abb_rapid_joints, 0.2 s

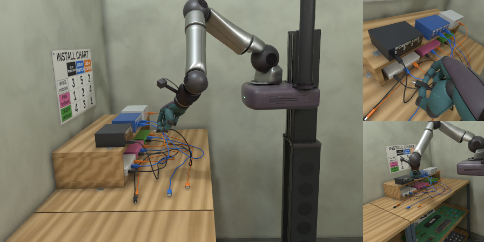R joints -17 57 44 100 93 -78 -2, 481 276 191, 36 15 -92, 41 -91 1, 2, tips 18 34 106, 18 57 108, 7 45 63, -10 43 56, -22 42 51. Torso joints 848. Base. Camera 341 1432 496, 5 -97 -22, -100 -4 -5
MoveAbsJ [-17.5,56.6,44.1,100.3,93.0,-78.3,-1.9], vmax, fine, tool0;
g_MoveTo 1.8;
Set_thumb [18.0,34.1,106.2];
Set_index [18.4,56.7,108.1];
Set_middle [6.7,45.1,62.6];
Set_ring [-10.4,42.9,55.9];
Set_little [-21.9,41.5,51.0];
Set_torso [848.3];
Set_base [0.0,0.0,0.0];

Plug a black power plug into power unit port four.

MoveAbsJ [-11.7,56.7,43.1,98.9,96.8,-80.5,0.5], vmax, fine, tool0;
g_MoveTo 0.0;
Set_thumb [19.8,50.1,96.7];
Set_index [22.1,40.8,97.5];
Set_middle [6.8,44.6,62.8];
Set_ring [-10.2,42.4,56.0];
Set_little [-21.3,40.8,51.2];
